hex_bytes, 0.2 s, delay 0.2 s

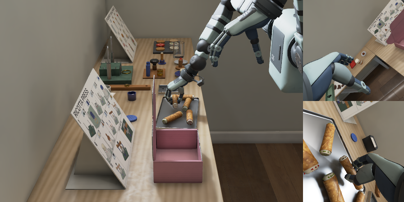R 87 746 1776, -2 99 14, -99 0 -11, 17, tips 13 24 104, 18 54 105, 3 54 105, -11 52 102. L 181 289 917, 0 100 0, 100 0 -3, 81, tips 13 10 103, 18 -89 104, 3 -89 105, -11 -90 102. Base. Camera 1638, -1 39 92, 100 2 0

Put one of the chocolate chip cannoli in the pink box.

97981B6D47E67F0644F8A8008008008008008008008008008008008007FB7FF802800800800000800800800800800800800800800800800800800800800
